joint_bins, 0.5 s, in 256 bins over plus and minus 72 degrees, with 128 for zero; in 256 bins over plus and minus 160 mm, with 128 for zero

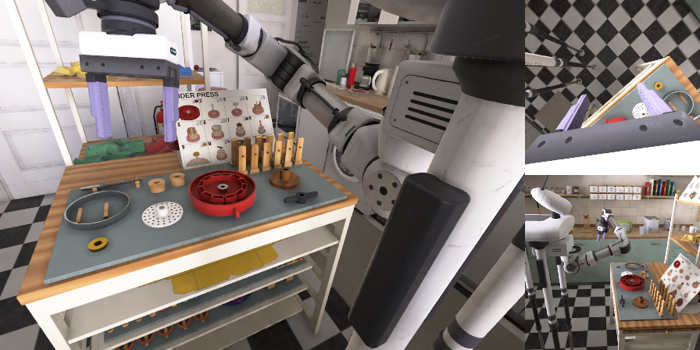R joints -3 106 -60 104 -56 102 -33, 412 373 347, -22 11 -97, 46 89 -1, 86. Torso joints 666. Base. Camera 31 349 477, 79 -37 -49, -39 -92 5

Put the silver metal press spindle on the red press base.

137 116 120 112 116 119 124 179 128 128 128 128
